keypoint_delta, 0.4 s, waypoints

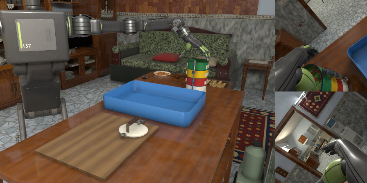R -468 73 715, 96 -14 24, 23 -7 -97, 96, tips 15 -12 123, 21 106 124, 4 106 125, -13 107 122, -28 104 102. L 311 245 1297, 3 100 3, -87 1 49, 96, tips 15 29 113, 21 -124 112, 4 -122 116, -13 -122 112, -28 -117 93. Base. Camera 459, 1 32 95, 100 -2 0

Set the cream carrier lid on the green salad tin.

R500500500500500500500500500 L418518379513510477510488474t500499500i500504503m500500500r500500500l500498499 B500500500
